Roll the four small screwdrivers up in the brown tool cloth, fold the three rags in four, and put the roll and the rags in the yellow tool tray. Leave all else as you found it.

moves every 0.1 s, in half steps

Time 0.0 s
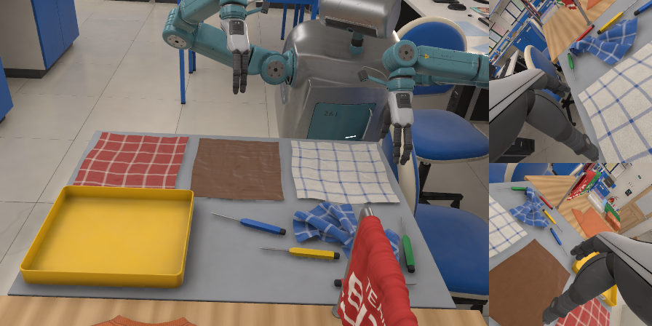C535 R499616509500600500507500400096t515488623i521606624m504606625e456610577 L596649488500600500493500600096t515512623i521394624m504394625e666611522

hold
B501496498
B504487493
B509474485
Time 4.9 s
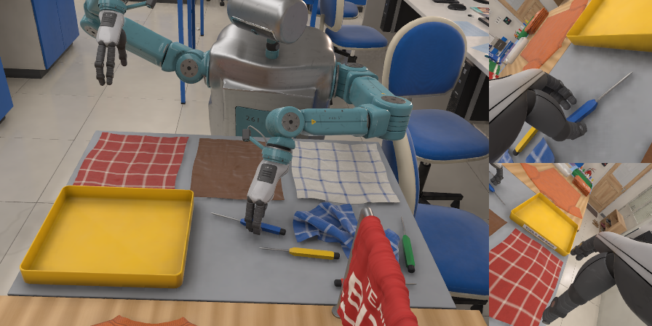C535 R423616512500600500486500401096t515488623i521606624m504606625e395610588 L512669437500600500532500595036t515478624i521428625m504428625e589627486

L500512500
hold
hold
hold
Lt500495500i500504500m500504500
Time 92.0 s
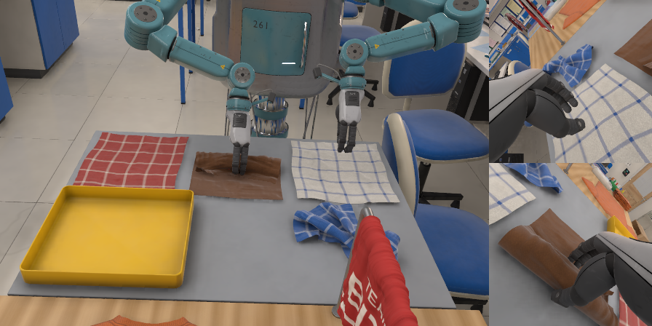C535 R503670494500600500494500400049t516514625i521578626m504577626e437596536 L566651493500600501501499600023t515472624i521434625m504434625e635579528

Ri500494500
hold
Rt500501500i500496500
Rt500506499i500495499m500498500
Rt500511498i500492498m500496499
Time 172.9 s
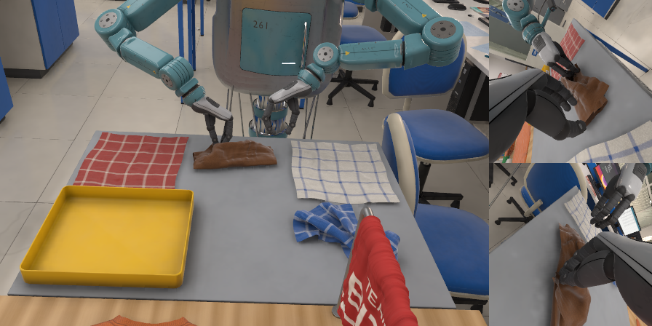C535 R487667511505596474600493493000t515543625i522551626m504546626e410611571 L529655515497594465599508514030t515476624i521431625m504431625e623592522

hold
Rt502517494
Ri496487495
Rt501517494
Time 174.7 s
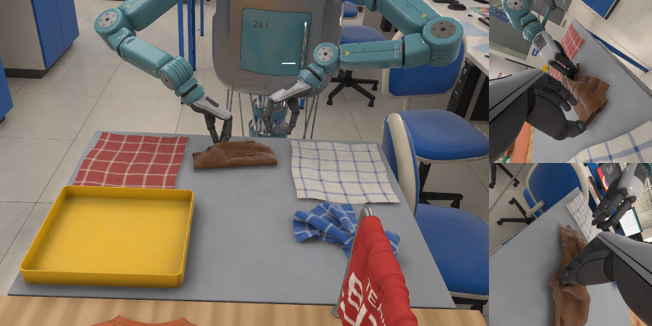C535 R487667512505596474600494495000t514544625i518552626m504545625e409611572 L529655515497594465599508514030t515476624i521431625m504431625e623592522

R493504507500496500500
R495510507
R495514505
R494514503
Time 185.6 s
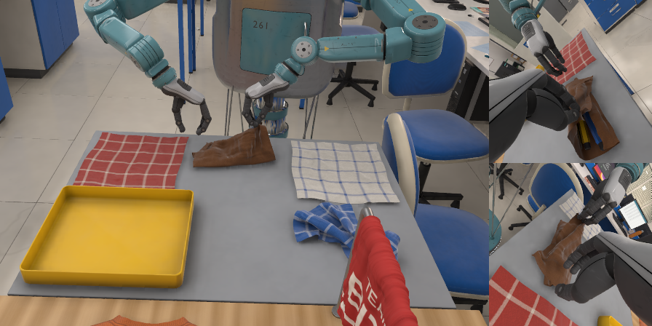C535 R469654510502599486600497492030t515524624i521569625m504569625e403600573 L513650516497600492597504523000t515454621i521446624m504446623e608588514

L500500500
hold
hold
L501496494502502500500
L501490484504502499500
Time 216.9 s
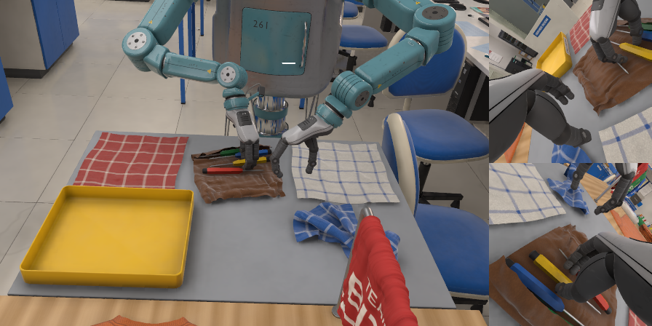C535 R506670497500600500531500405027t515525624i521568625m504567625e432618552 L533654466498599485597506524061t515491624i521415625m504415625e613583515

R500506502
hold
hold
Rt500501500m500499500
R498500502t500505500i500496500m500495500
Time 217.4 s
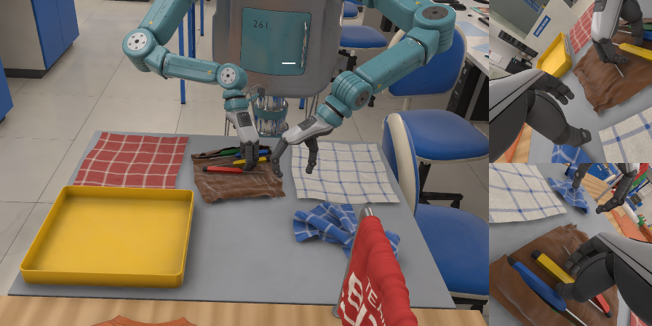C535 R506670498500600500531500405027t515526624i521568625m504567625e432618553 L533654466498599485597506524061t515491624i521415625m504415625e613583515

hold
Rt500504500i500496500m500495500
R498500502t500504500i500496500m500495500
Ri500496500m500495500
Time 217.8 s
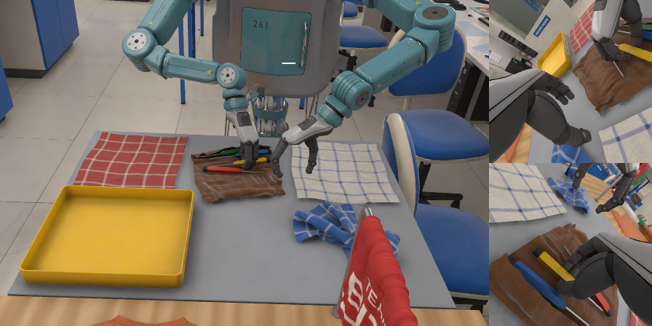C535 R506670498500600500531500405017t516530624i521563625m504562625e432618553 L533654466498599485597506524061t515491624i521415625m504415625e613583515

Rt499499500i500495500m500499500
Rt500503499i500498499m500498499
Rt500509498i500496499m500497499
Rt501513497i500494498m500495498
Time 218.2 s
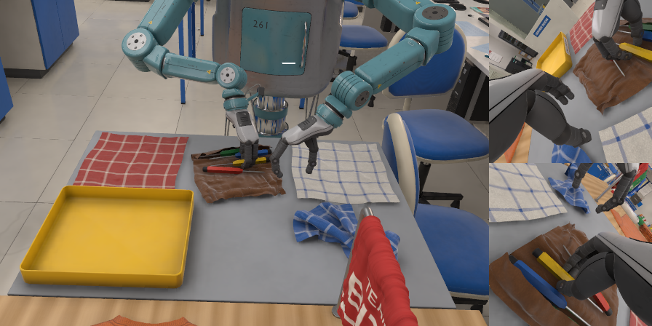C535 R506670498500600500531500405015t515530624i521561625m504560625e432618553 L533654466498599485597506524061t515491624i521415625m504415625e613583515

Rt501513497i500493498
hold
Rt501513496m500495498
R500498500
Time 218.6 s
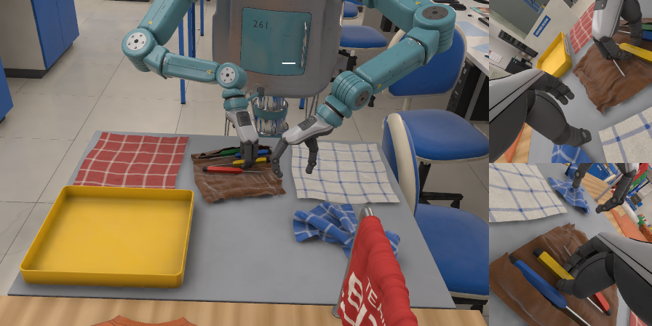C535 R506670498500600500531500405014t516532624i521561625m504560626e432618553 L533654466498599485597506524061t515491624i521415625m504415625e613583515

R500494500
R500490500
R500488500
R500486500
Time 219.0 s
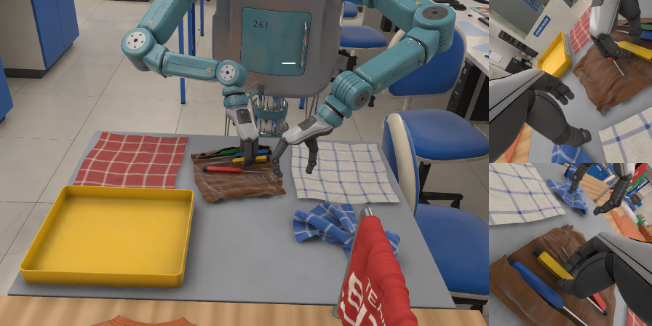C535 R506668498500600500531500405014t516532624i521561625m504560626e432618553 L533654466498599485597506524061t515491624i521415625m504415625e613583515

R500486500
R500486500
R500486500
R500488500
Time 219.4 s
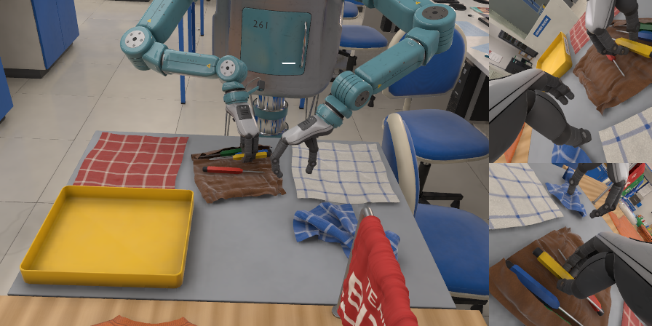C535 R506665498500600500531500405014t516532624i521561625m504560626e431617552 L533654466498599485597506524061t515491624i521415625m504415625e613583515

R502490500
R502492500
R500494500
hold
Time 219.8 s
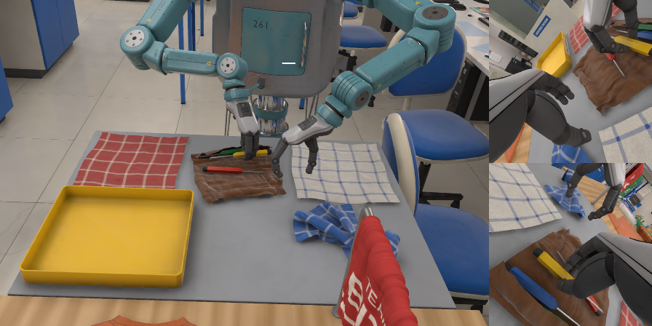C535 R506664498500600500531500405014t516532624i521561625m504560626e431616552 L533654466498599485597506524061t515491624i521415625m504415625e613583515

hold
hold
R501500504
R500500508500498500500
R497502515
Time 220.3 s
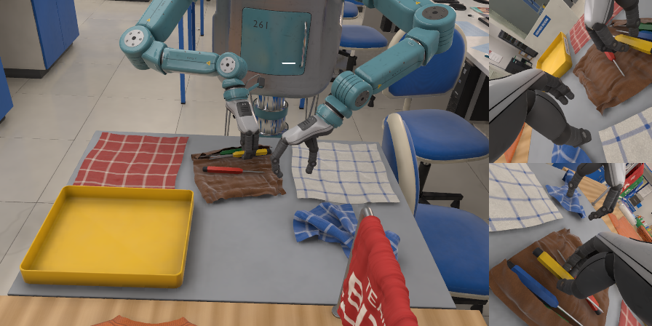C535 R506664500500600500532500405014t516532624i521561625m504560626e431616552 L533654466498599485597506524061t515491624i521415625m504415625e613583515

R497502517500498500500
R498502521500498500500
R496502523500498500500
R496502523
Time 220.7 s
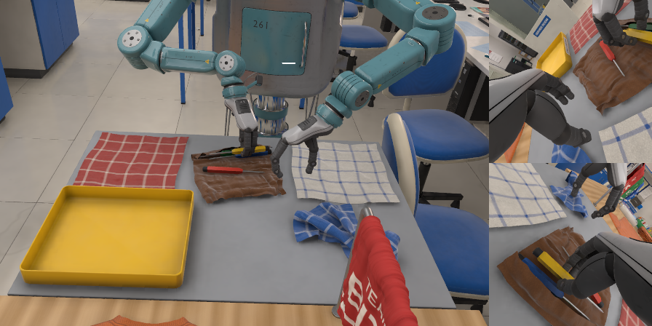C535 R505664504500600500533500406014t516532624i521561625m504560626e429617554 L533654466498599485597506524061t515491624i521415625m504415625e613583515

R496502523
R498504523
R498504521e491498506
R499504515
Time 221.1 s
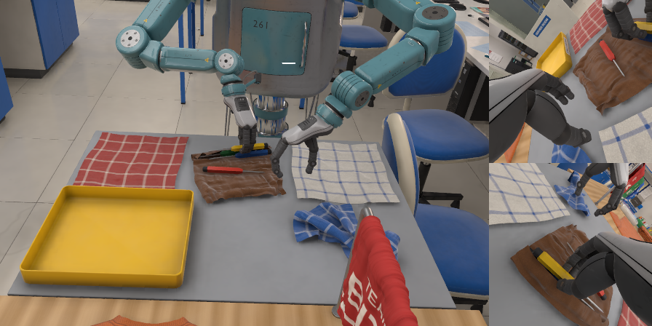C535 R505665509500600500533500406014t516532624i521561625m504560626e427617556 L533654466498599485597506524061t515491624i521415625m504415625e613583515

R498504511
R499506506
R499506504
hold
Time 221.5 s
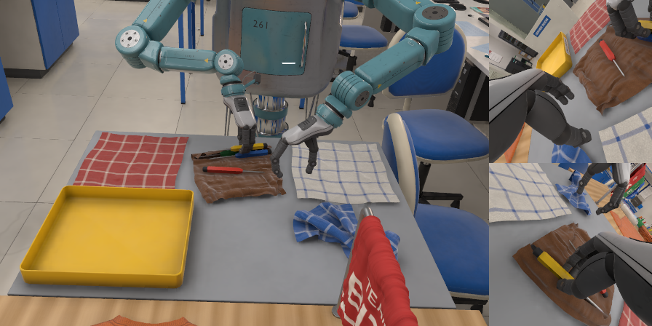C535 R504666510500600500533500406014t516532624i521561625m504560626e426618557 L533654466498599485597506524061t515491624i521415625m504415625e613583515

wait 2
Rt500506498i500496499m500497499
Rt501500500i500499500m500499500
Rt500499500i500501500m500501500
Rt500499500i500502500m500502500
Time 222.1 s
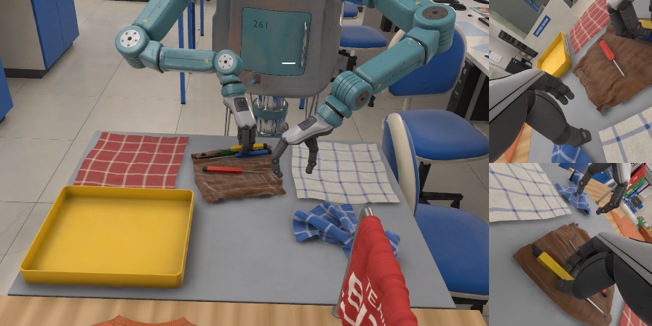C535 R504666510500600500533500406016t516530625i521561626m504560626e426618557 L533654466498599485597506524061t515491624i521415625m504415625e613583515

Rt500499500i500503500m500503500
Rt500498500i500503500m500503500
Rt500497500i500504500m500505500
hold
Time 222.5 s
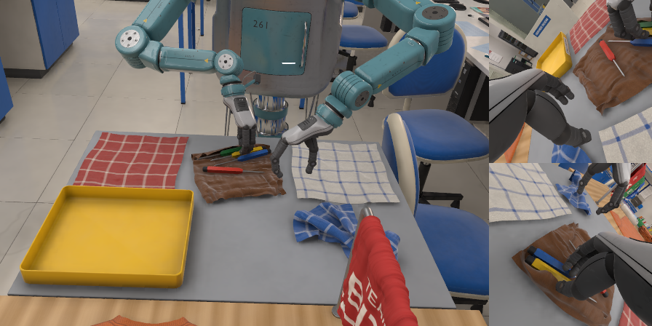C535 R504666510500600500533500406022t516528625i521565626m504564626e426618557 L533654466498599485597506524061t515491624i521415625m504415625e613583515

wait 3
Rt499500500
hold
hold
R500492500t500499500i500501500m500501500
R502484498500498500500
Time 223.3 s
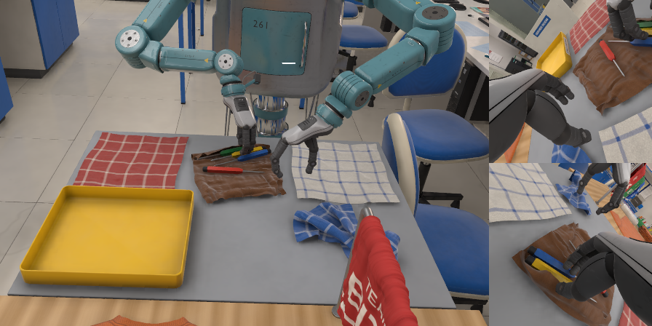C535 R504666510500600500533500406025t515526625i521567626m504567626e426618557 L533654466498599485597506524061t515491624i521415625m504415625e613583515

R501484494
R504488491500496500500
R513494481500486500500
R521498470500478500500
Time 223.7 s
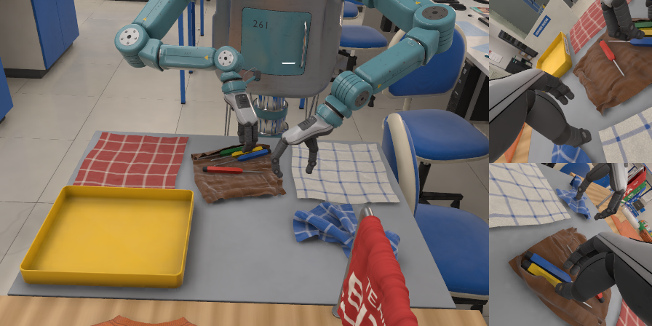C535 R506663508500600500538500407027t515526625i521568626m504568626e427616555 L533654466498599485597506524061t515491624i521415625m504415625e613583515

R519502472500478500500
R515502481500484500500
R509508492
R504514499
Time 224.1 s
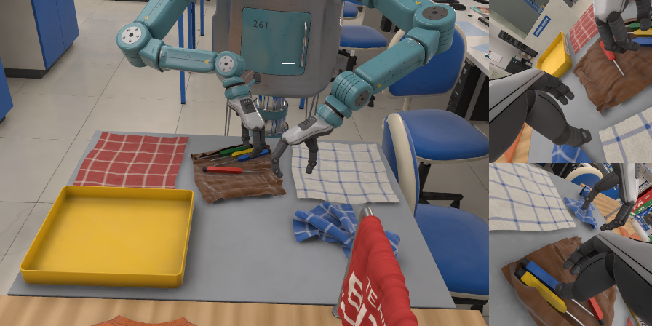C535 R509664503499600500549500413027t515526625i521568626m504568626e429614552 L533654466498599485597506524061t515491624i521415625m504415625e613583515

R500516502
R498514500
R500512498
R501510496
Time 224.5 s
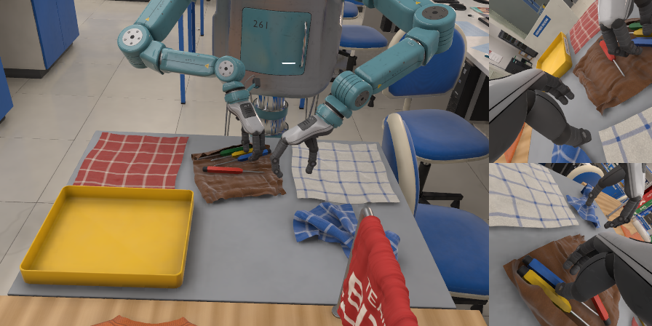C535 R509667503500600500548500412027t515526625i521568626m504568626e429616553 L533654466498599485597506524061t515491624i521415625m504415625e613583515

R503508493
R503508493
R505508493
R505506493
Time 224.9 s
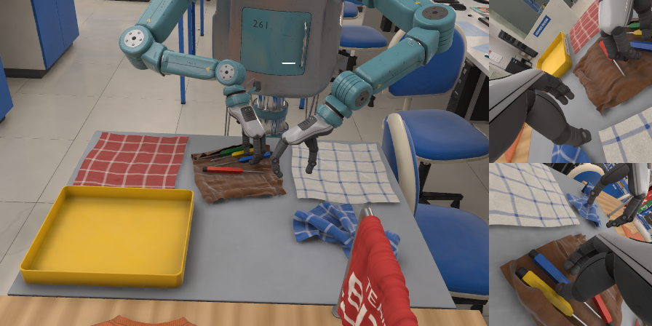C535 R510668502500600500548500412028t515525625i521568626m504568626e431616552 L533654466498599485597506524061t515491624i521415625m504415625e613583515

R503506495
R502506498
R502506500
R500506500
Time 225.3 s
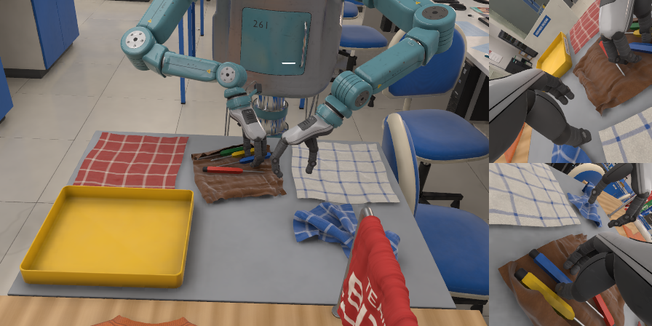C535 R510670501500600500548500412028t515525625i521568626m504568626e431617552 L533654466498599485597506524061t515491624i521415625m504415625e613583515

hold
R498504500
hold
hold
Rt500504500i500497500m500496500
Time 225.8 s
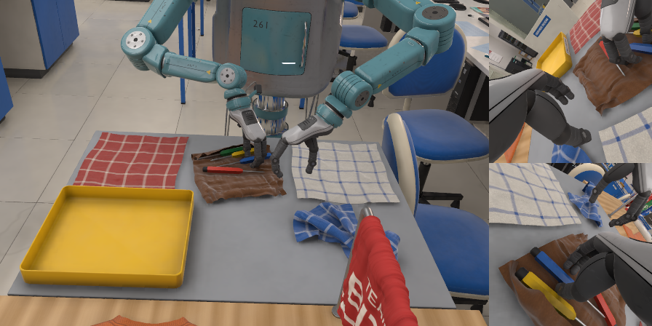C535 R510670501500600500548500412027t515525625i521568626m504568626e431617552 L533654466498599485597506524061t515491624i521415625m504415625e613583515

R498500502t500506500i500494500m500494500
Rm500494500
R498500502t500505500i500494500m500494500
Rt500505500i500494500m500494500
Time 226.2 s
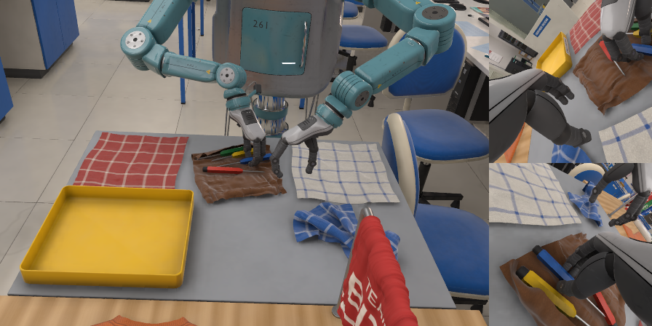C535 R510670502500600500548500412017t515530625i521562626m504561626e431617553 L533654466498599485597506524061t515491624i521415625m504415625e613583515

R498500502t500500499i500499500m500494500
Rt500507498i499495498m500497498
Rt501513497i499492498m500495498
Rt501517496i499490497m501495497
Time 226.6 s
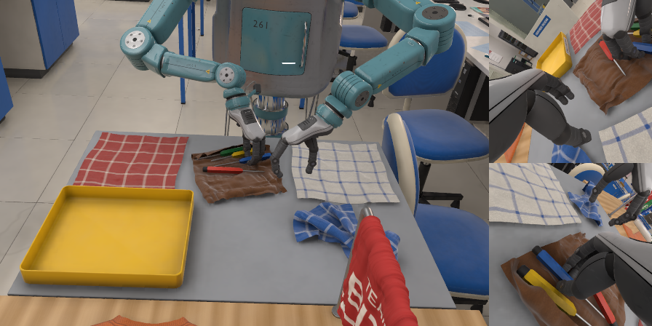C535 R510670502500600500548500412014t515530625i521560626m504559626e431617553 L533654466498599485597506524061t515491624i521415625m504415625e613583515

hold
hold
hold
R502498500
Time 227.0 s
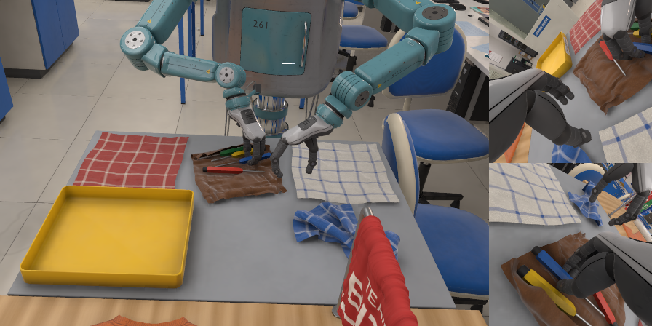C535 R510670502500600500548500412013t515531625i521559626m505559626e431617553 L533654466498599485597506524061t515491624i521415625m504415625e613583515

R502494500
R500488500
R500486500
R500484500
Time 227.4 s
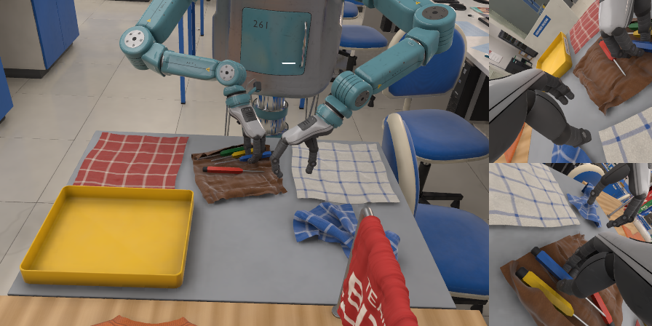C535 R510668502500600500548500412013t515531625i521559626m505558625e431616552 L533654466498599485597506524061t515491624i521415625m504415625e613583515

R500484500
R500486500
R500488498
R500492498e497490493
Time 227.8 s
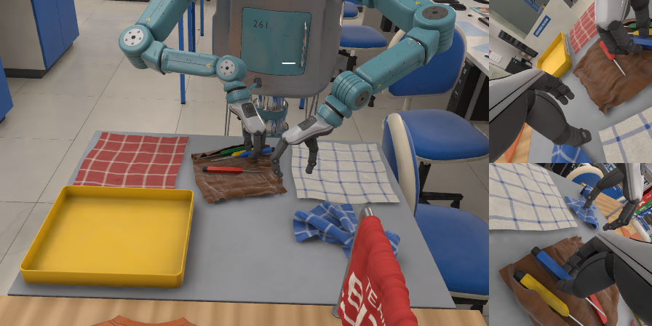C535 R510665502500600500548500412013t515531625i521559626m505558625e430615552 L533654466498599485597506524061t515491624i521415625m504415625e613583515

R500494500
hold
hold
hold
R501500494
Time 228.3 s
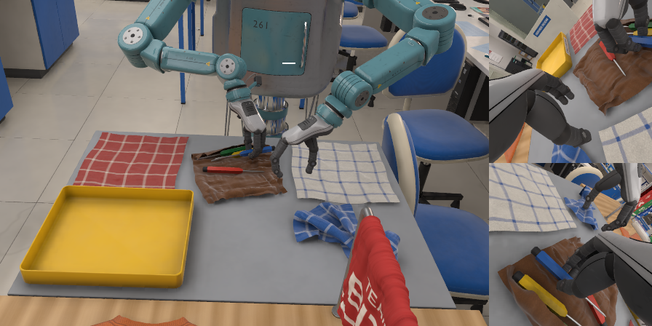C535 R510664502500600500548500412013t515531625i521559626m505558625e430614551 L533654466498599485597506524061t515491624i521415625m504415625e613583515

R500500490500504500500
R501498484500508500500
R502498479500508500500
R501498475500508500500
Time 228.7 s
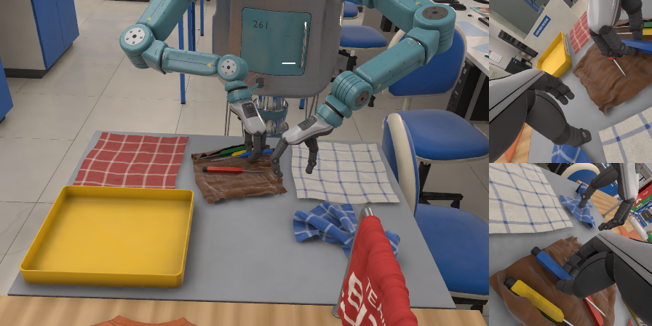C535 R510664499500600500545500411013t515531625i521559626m505558625e432614550 L533654466498599485597506524061t515491624i521415625m504415625e613583515

R501498471500510500500
R503498471500510498500
R503498471500510500500
R501500473500508500500
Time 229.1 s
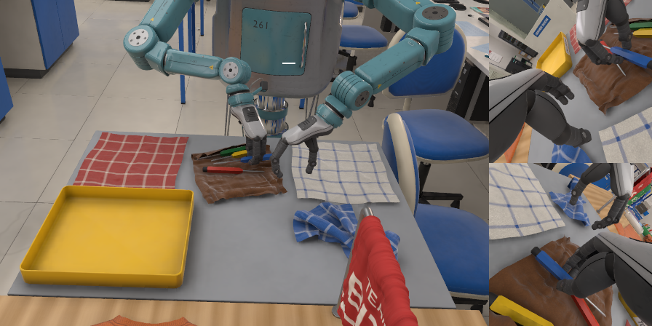C535 R510664493500600500538500408013t515531625i521559626m505558625e435614547 L533654466498599485597506524061t515491624i521415625m504415625e613583515

R501500471498508500500
R500502469498508500500
R502504467500508500500
R502506469500506500500
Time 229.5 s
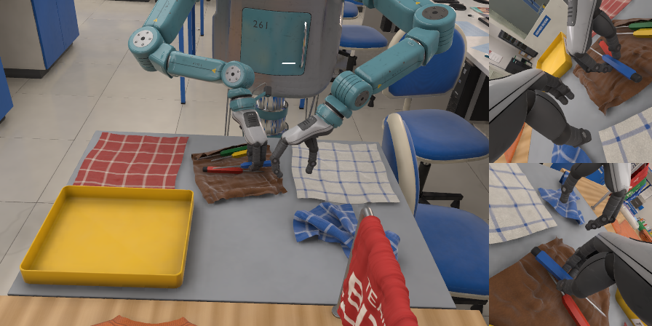C535 R511664487500600500533500406013t515531625i521559626m505558625e439614545 L533654466498599485597506524061t515491624i521415625m504415625e613583515

R501508473500504500500
R499514482
R498520490
R499520496
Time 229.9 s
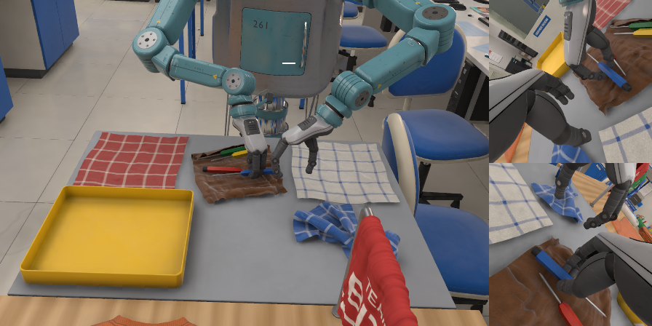C535 R511667482500600500531500405013t515531625i521559626m505558625e441615545 L533654466498599485597506524061t515491624i521415625m504415625e613583515

R498516502
R498510509
R497506515
R497502515
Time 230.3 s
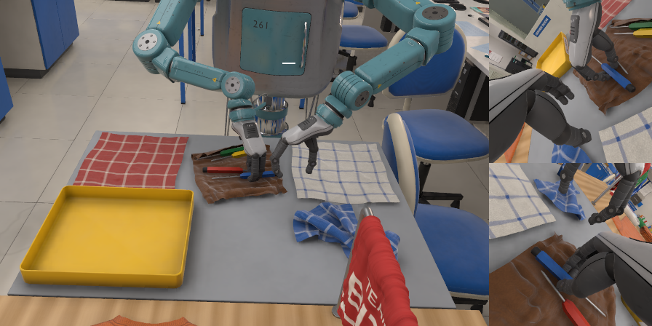C535 R510670483500600500531500405013t515531625i521559626m505558625e441616546 L533654466498599485597506524061t515491624i521415625m504415625e613583515

R498500513
R497500507500502500500e494496499
hold
hold
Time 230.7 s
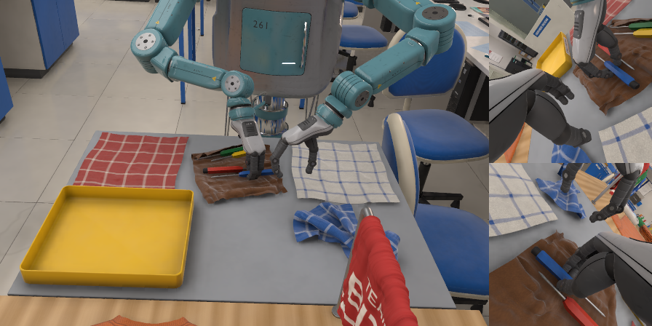C535 R510670485500600500530500405013t515531625i521559626m505558625e439616546 L533654466498599485597506524061t515491624i521415625m504415625e613583515

hold
hold
Rt501508498i500495499m500497499
Rt499500500i500499500m500499500
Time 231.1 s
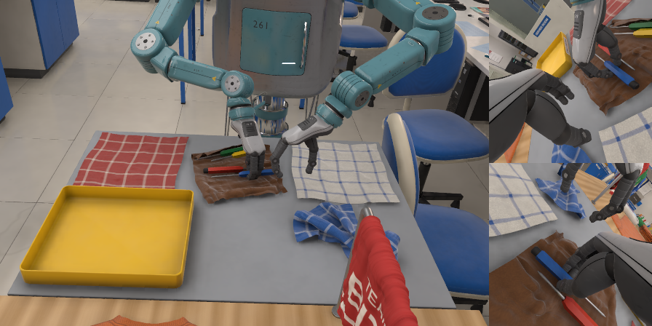C535 R510670485500600500530500405014t515530625i521560626m505559626e439616546 L533654466498599485597506524061t515491624i521415625m504415625e613583515

Rt500499500i500501500m500501500
Rt500499500i500502500m500502500
Rt500499500i500503500m500503500
Rt500498500i500503500m500503500
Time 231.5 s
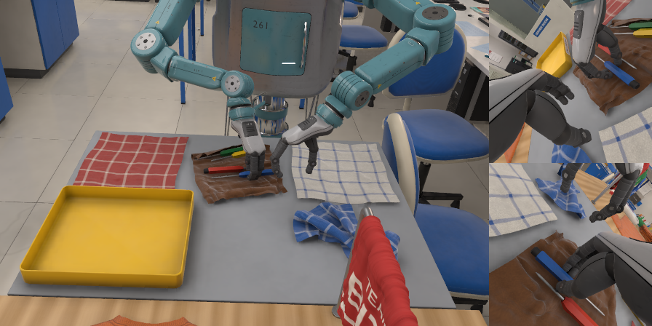C535 R510670485500600500530500405018t515528625i521562626m505561626e439616546 L533654466498599485597506524061t515491624i521415625m504415625e613583515

Rt500495499i500506499m500507499
Rt500497499
Rm500504500
Rt500501500
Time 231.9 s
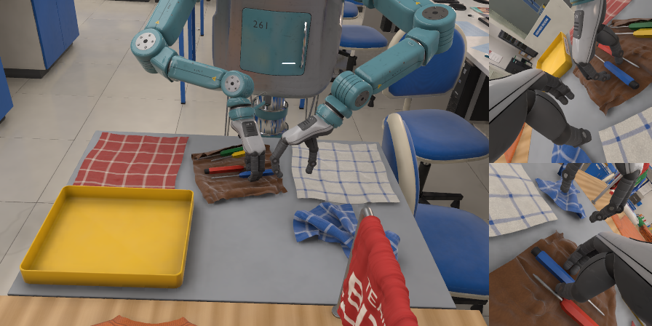C535 R510670485500600500530500405027t515525624i521567625m504567625e440616546 L533654466498599485597506524061t515491624i521415625m504415625e613583515

hold
hold
hold
R500492500
R500482500
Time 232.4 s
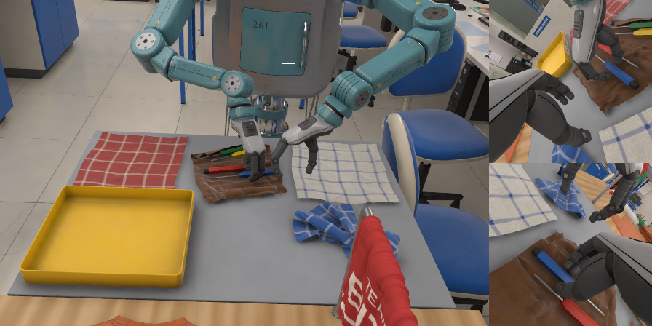C535 R510669485500600500530500405026t515526625i521568625m504567625e439616546 L533654466498599485597506524061t515491624i521415625m504415625e613583515

R500474500
R500472500
R501478504500498500500
R500486510
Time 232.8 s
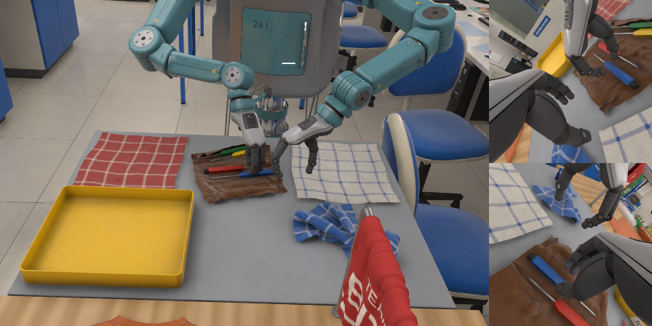C535 R510664485500600500530500405026t515526625i521568625m504567625e438614545 L533654466498599485597506524061t515491624i521415625m504415625e613583515

R498490521500496500500
R494492532500494500500
R494496542500492500500
R495496548500490500500
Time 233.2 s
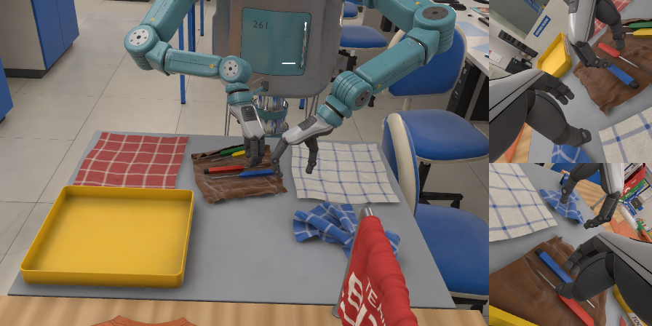C535 R509662490500600500534500406026t515526625i521568625m504567625e434614548 L533654466497599485597506524061t515491624i521415625m504415625e613583515

R493498546500490500500
R492500544502492500500
R492502542502492500500e476496515
R490502543500492500500
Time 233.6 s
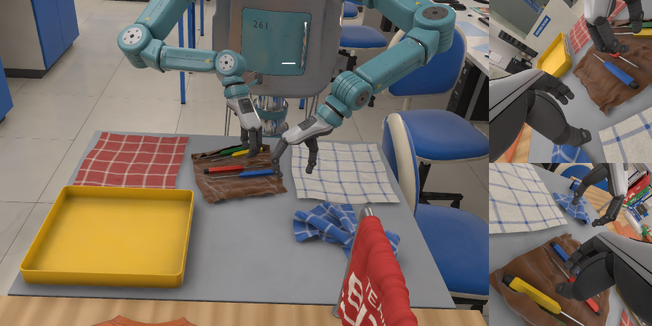C535 R507662501500600500541500409026t515526625i521568625m504567625e429614552 L533654466497599485597506524061t515491624i521415625m504415625e613583515

R490504534500494500500
R495508525502494500500
R498514513
R499516504
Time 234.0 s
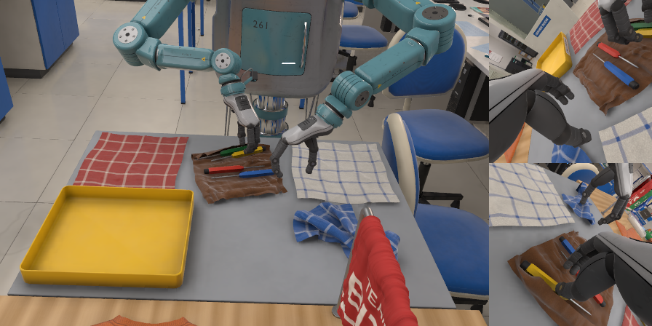C535 R506664507500600500544500410026t515526625i521568625m504567625e426615555 L533654466498599485597506524061t515491624i521415625m504415625e613583515

R498516500
R500514498
R502512498
R503508495
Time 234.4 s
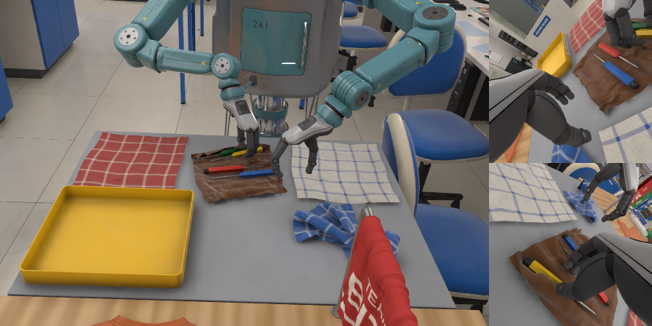C535 R506667507500600500544500410026t515526625i521568625m504567625e426616555 L533654466498599485597506524061t515491624i521415625m504415625e613583515

R503508493
R503508493
R505508493
R505508493
